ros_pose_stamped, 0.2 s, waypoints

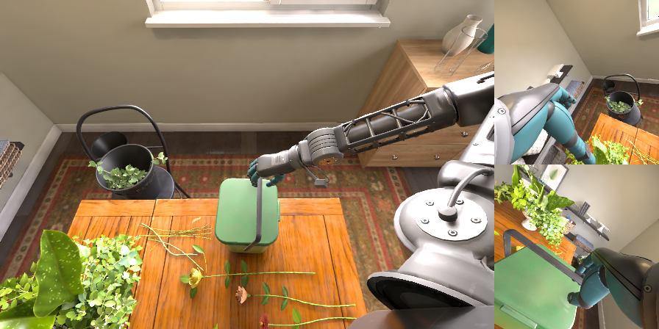R 344 -363 272, 17 6 -98, 84 52 18, 23, tips 15 28 125, 21 66 125, 4 66 125, -12 67 122. L 636 -12 664, 0 0 -100, -100 0 0, 96, tips 15 12 123, 21 -106 124, 4 -106 125, -13 -107 122. Base. Camera 199 -58 890, 30 -45 -84, -83 -55 0
right_pose: {position: {x: 0.3443, y: -0.3629, z: 0.2722}, orientation: {x: 0.486, y: 0.869, z: 0.070, w: 0.061}}
right_gripper: {position: 0.0232}
right_thumb: {thumb_x: 0.0151, thumb_y: 0.0279, thumb_z: 0.1245}
right_index: {index_x: 0.0211, index_y: 0.0661, index_z: 0.1253}
right_middle: {middle_x: 0.0041, middle_y: 0.0661, middle_z: 0.1254}
right_ring: {ring_x: -0.0123, ring_y: 0.0667, ring_z: 0.1216}
left_pose: {position: {x: 0.6363, y: -0.0116, z: 0.6640}, orientation: {x: 0.707, y: -0.707, z: 0.000, w: 0.001}}
left_gripper: {position: 0.0960}
left_thumb: {thumb_x: 0.0151, thumb_y: 0.0120, thumb_z: 0.1231}
left_index: {index_x: 0.0211, index_y: -0.1056, index_z: 0.1242}
left_middle: {middle_x: 0.0040, middle_y: -0.1062, middle_z: 0.1253}
left_ring: {ring_x: -0.0126, ring_y: -0.1069, ring_z: 0.1215}
base: {forward: 0.0000, left: 0.0000, turn_left: 0.000}

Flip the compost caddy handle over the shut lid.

right_pose: {position: {x: 0.3267, y: -0.3751, z: 0.2602}, orientation: {x: 0.482, y: 0.858, z: 0.143, w: 0.104}}
right_gripper: {position: 0.0227}
right_thumb: {thumb_x: 0.0152, thumb_y: 0.0277, thumb_z: 0.1246}
right_index: {index_x: 0.0211, index_y: 0.0662, index_z: 0.1251}
right_middle: {middle_x: 0.0041, middle_y: 0.0654, middle_z: 0.1254}
right_ring: {ring_x: -0.0130, ring_y: 0.0660, ring_z: 0.1216}
